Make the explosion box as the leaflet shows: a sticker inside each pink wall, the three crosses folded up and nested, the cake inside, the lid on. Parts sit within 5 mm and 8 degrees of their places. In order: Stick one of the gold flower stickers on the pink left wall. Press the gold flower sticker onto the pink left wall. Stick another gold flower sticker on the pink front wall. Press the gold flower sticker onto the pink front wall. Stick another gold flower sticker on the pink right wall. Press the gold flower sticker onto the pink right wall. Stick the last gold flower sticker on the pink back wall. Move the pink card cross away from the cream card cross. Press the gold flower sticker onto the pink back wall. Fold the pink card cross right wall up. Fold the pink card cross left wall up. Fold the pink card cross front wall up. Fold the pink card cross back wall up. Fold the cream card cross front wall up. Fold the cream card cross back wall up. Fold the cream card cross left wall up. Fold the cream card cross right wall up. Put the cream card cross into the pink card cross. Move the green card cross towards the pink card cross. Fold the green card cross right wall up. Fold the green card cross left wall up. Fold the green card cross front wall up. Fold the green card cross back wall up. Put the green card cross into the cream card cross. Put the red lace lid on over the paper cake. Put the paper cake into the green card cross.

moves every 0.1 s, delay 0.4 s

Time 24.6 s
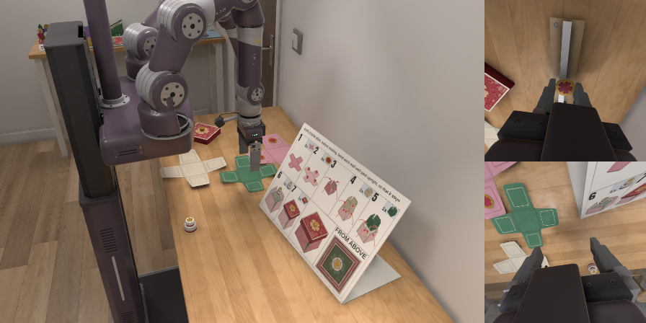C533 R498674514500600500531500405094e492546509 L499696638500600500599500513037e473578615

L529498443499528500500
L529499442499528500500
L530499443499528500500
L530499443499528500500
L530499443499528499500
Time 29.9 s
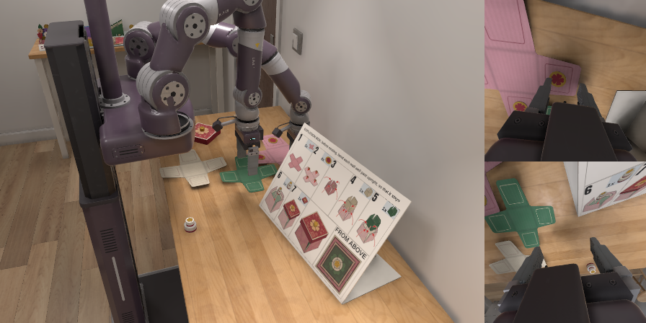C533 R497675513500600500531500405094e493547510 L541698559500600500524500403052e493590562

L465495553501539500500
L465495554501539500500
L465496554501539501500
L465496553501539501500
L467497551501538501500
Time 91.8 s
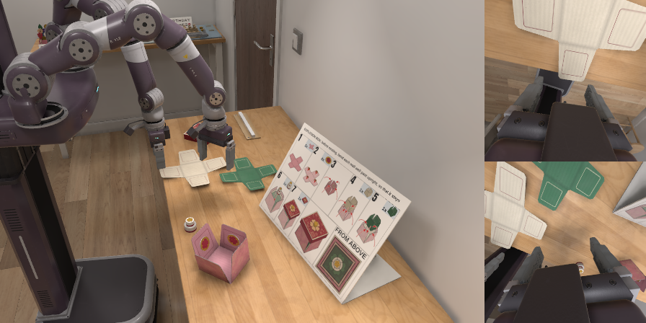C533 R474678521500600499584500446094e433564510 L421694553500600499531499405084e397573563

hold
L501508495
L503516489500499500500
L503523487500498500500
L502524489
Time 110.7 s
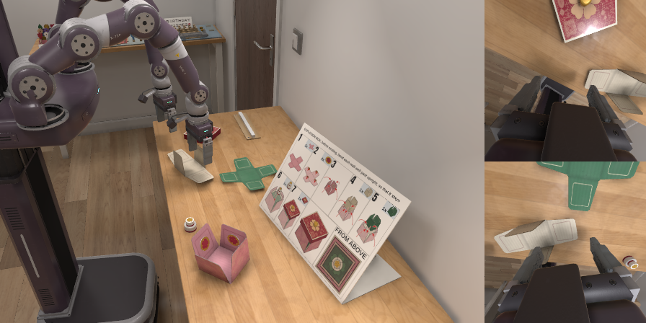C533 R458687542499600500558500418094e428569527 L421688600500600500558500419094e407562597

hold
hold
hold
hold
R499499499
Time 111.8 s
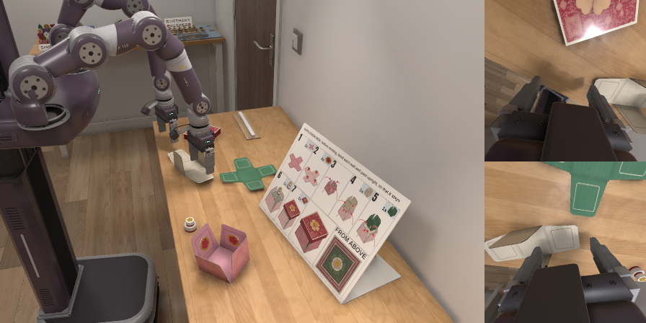C533 R459695542500600500558500419094e430575528 L421697600500600500559500419094e407572597

R498515498501499500500 L495511494
R498528497e504513498 L491521490500499500500e498521494
R499530498e504516500 L493522491e495523494
R499524499 L498517494
R499515500 L500509497500500499500e498510498
R500507500e501507500 L500503498e497505498
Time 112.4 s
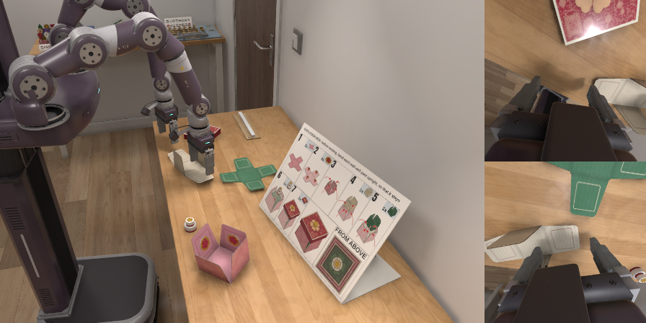C533 R458698542500600500559500419094e430577528 L421699599500600500559500419094e408573596

R499502499 L501500496
L503499494
Re496505500 L503497495
L503492496
L504486495
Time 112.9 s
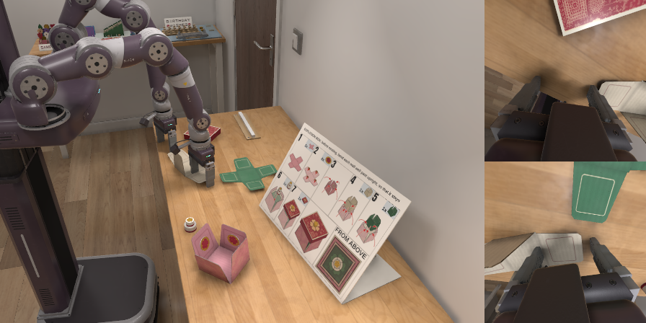C533 R458708542500600501559501419094e433586528 L419707597500600500559500420094e406581594

L505481493
L508477489
L511476485
L515478480
L517482476
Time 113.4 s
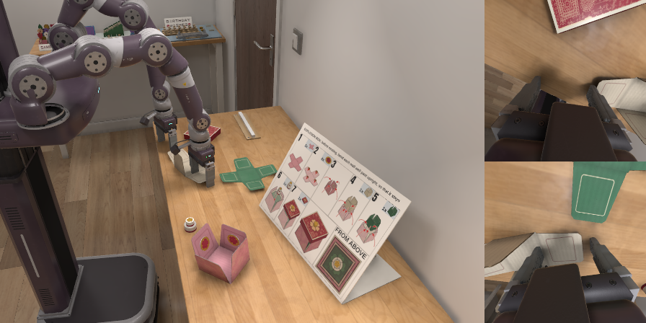C533 R458708542500600501559501419093e433587528 L420704595500600500559500419092e406579592

R499501499499499500500 L519488473
L519494472
L518504473
L516513476
L511517482
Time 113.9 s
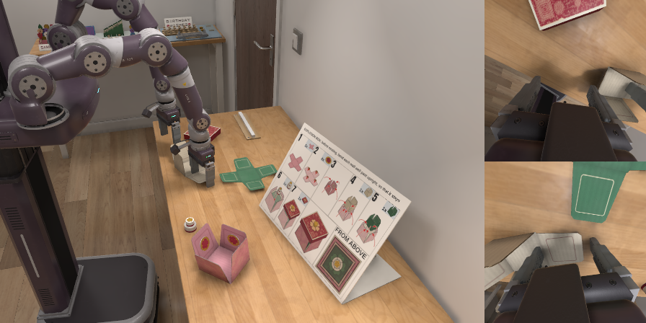C533 R459708542500600501559501419093e433587528 L426693587501600500559500419094e404570586

R498499499 L508516487
R499488498 L506516490
R502477495 L505515491
R511474484 L503516493
R516480475 L502515496
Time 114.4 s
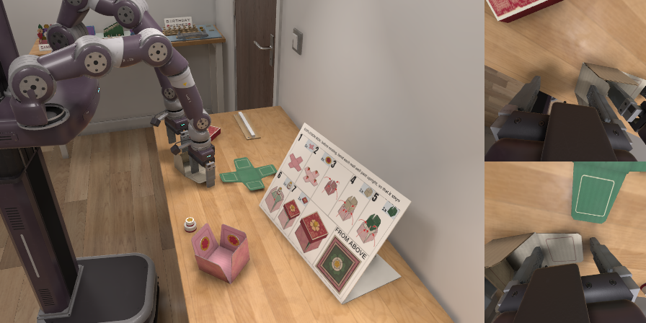C533 R459708542500600501560501420094e432587528 L436696574500600501559500420094e408575578

R512489481 L501510498
hold
R500499499
hold
hold
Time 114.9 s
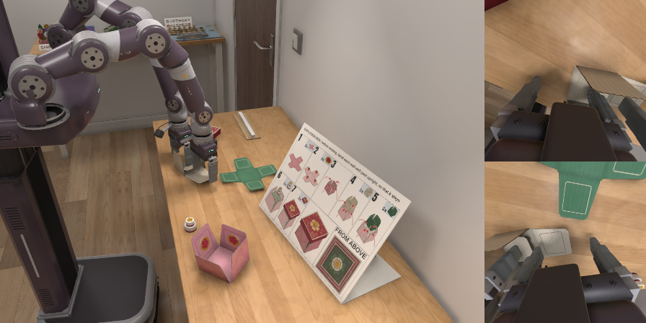C533 R462700536500600501560500420094e433579523 L438705570500600500559500420094e411584575

hold
hold
hold
hold
hold
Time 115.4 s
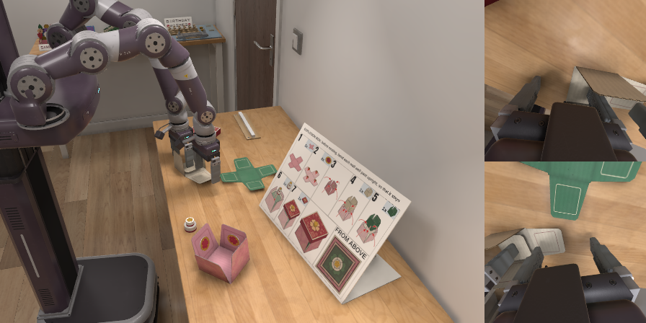C533 R464699534500600500560500420094e434579522 L439705570501600499559499419094e411584575

hold
hold
hold
R500500501
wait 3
L494484506
L490469512
L487465518
L484470521
L487470517
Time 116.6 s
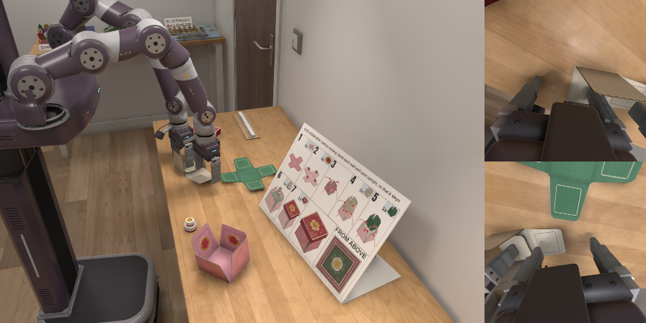C533 R464699534500600500560500420094e434579522 L438705570501600499559499419094e411584575

L494469508
L502478496
R499499499 L508489487
L507497488
hold
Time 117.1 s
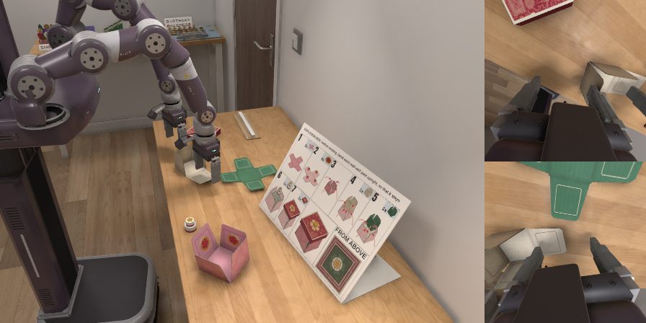C533 R464699534500600500560500420094e434579522 L432689578501600500559499419094e405569581

hold
hold
hold
hold
R491512513 L500506500
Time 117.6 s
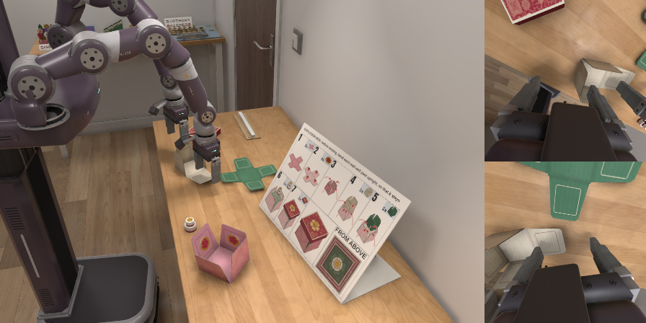C533 R464699534500600500560500420094e434579522 L435685575500600500559500420094e404565579

R483524524 L500514500
R485526520 L498522502
R493519509 L496523504
R498510501 L493516508500500500500
R499503499 L490506512
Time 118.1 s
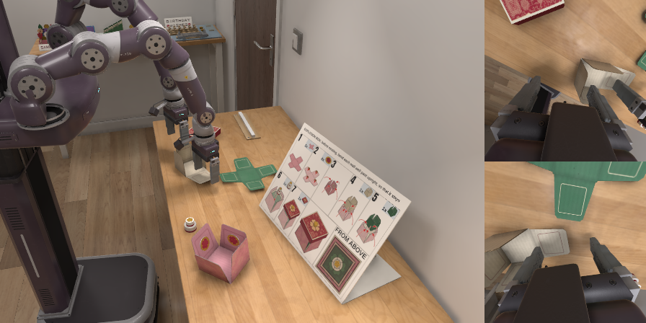C533 R462702537500600500560500420094e433580524 L435686575500600500559500420094e405566579

L490502513
R500500497 L492503509
R506491488 L498506502
R515481477 L502512495
R524480467 L505519491
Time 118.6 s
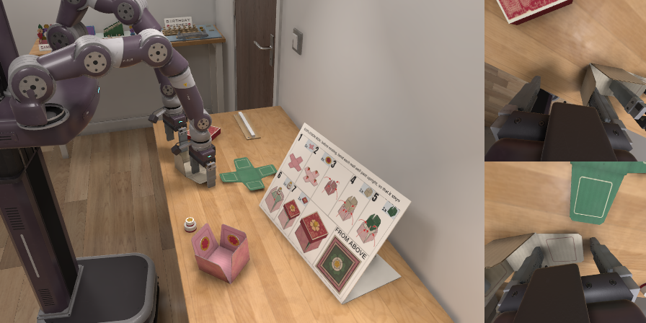C533 R459708541500600501560501420094e433587528 L432695579500600500559500419094e407572581

R527487461 L505522490
R524496464 L503520494
R519502473 L500515499
R509512487 L498510502
R501518498 L498506501
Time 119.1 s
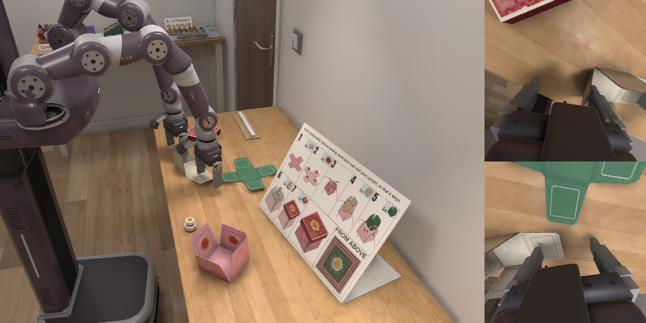C533 R467702531500600501560501420094e435583521 L433701578500600500559500420094e409577580

R497514502
R498506502
R498501504
R496500505
R496496505
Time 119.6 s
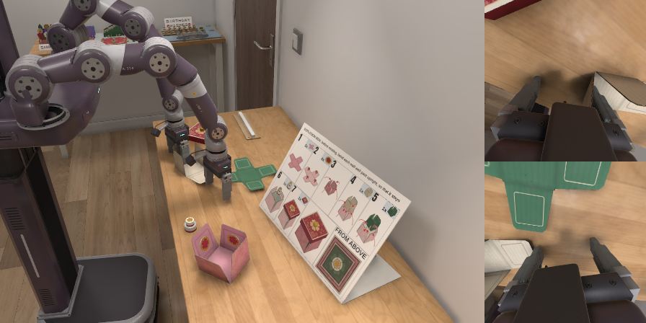C533 R473707522500600500560501420094e438588513 L434707577501600500559499420093e411584580

R496492504
R495486505
R493482507
R490478511
R487476515
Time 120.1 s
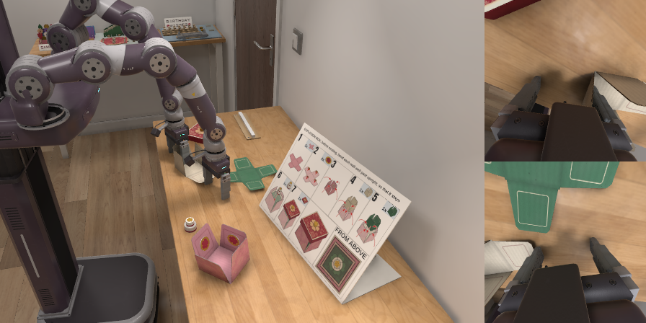C533 R472707524500600500559500420093e438589514 L434707577501600499559499420093e411584580

R484478519
R481483523
R479489526
R479494528
R480504526
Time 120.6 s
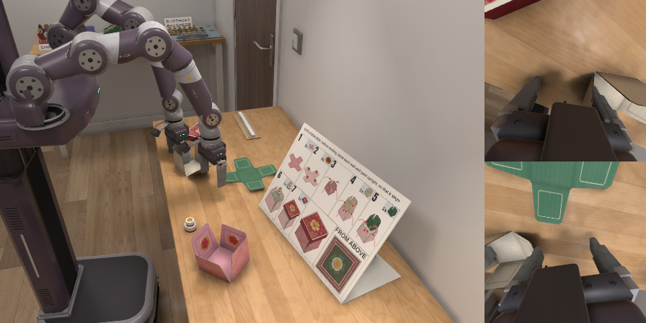C533 R469697529501600500560500420093e435579517 L434707577501600499560499420093e411584580

R482513523
R486517517
R491516512 L498498501
R493516509 L498480500
R493516508 L499462500
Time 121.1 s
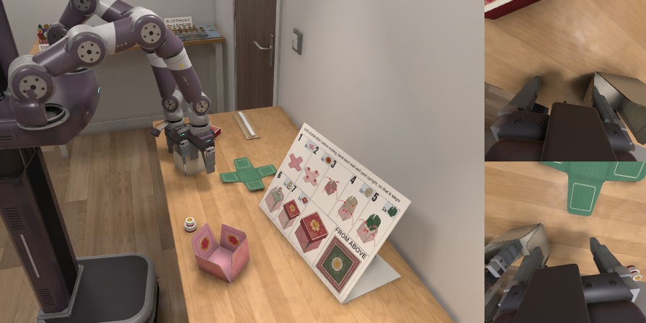C533 R458695542500600500560500420094e430574527 L434707577501600499559499420094e411584580

R494516506 L499467500
R495515504 L498486500
R498510502
hold
hold
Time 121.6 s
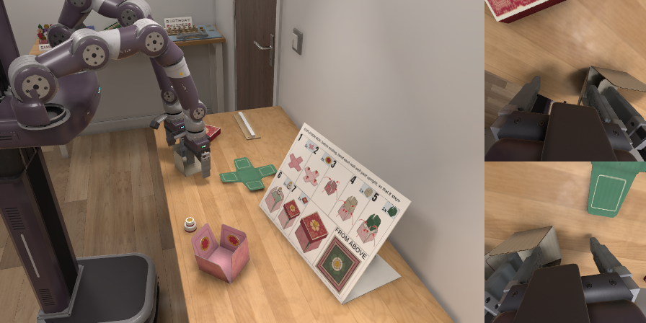C533 R454703548500600500560500420094e429581533 L434697577501600500559499420094e409577580

hold
hold
hold
hold
hold
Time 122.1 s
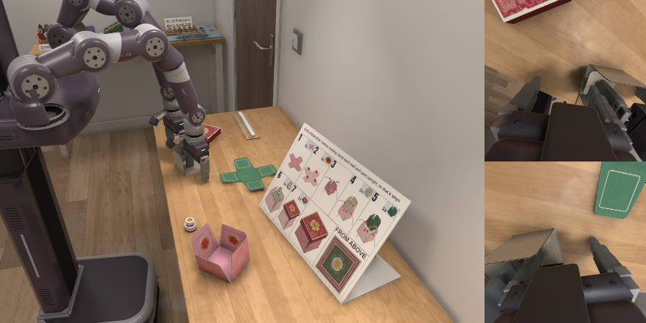C533 R453707549499600501560501420094e429585534 L433696577500600500559500420094e408574580

hold
R501491496 L500483499
R505481491 L500466499
R512470482 L501457498
R517464474 L500461498
R519459472 L500474499
R517459475
R512464483
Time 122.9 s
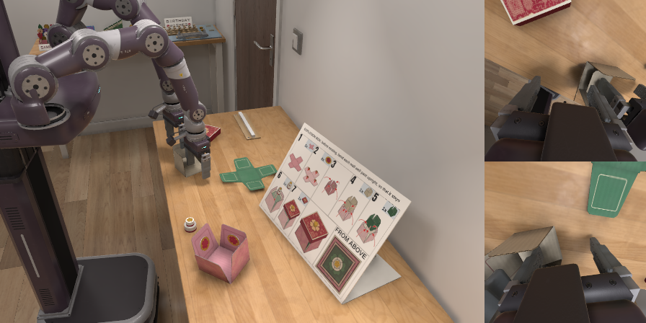C533 R455702547500600501560501420094e429582532 L433688577500600500559500419094e406568580

R506472490
R502484496
hold
hold
L499499499
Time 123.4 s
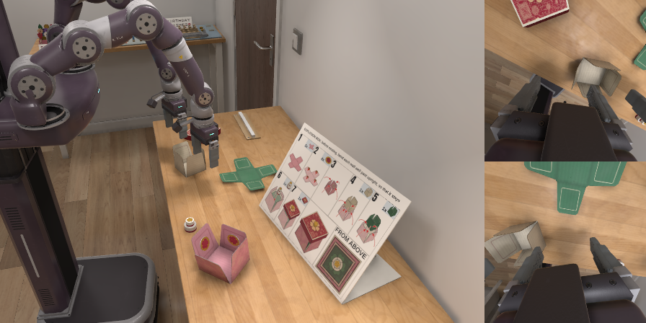C533 R464682535500600501560501420094e429564521 L434679577500600500559500420094e402560581

R498499500500502500460 L500499501500501500500
R494499502500509500460 L504497511500507500500
R489499506500518500460 L510495524500515500500
R482499512499529499476 L518492541500525500500
R477499516499538499500 L522491551500531500500
R474500517500543500500 L520492547500529499500
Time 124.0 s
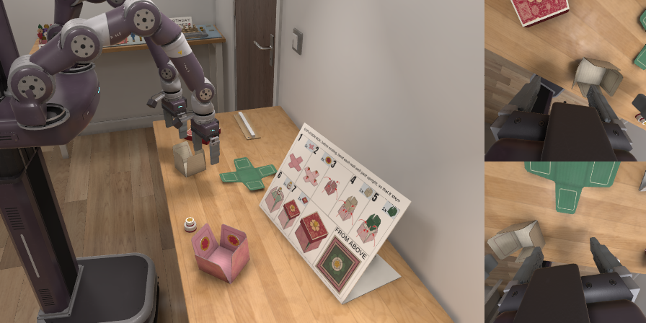C533 R464681535500600500559500419089e429563521 L434679577500600500559500419094e402560581

R474500517500544500500 L514494535501521499500
R473499516500544500500 L507496518501511500500
R473499516500544500500 L503497506501504500500
R474499516501544500500
R475500515501543500500
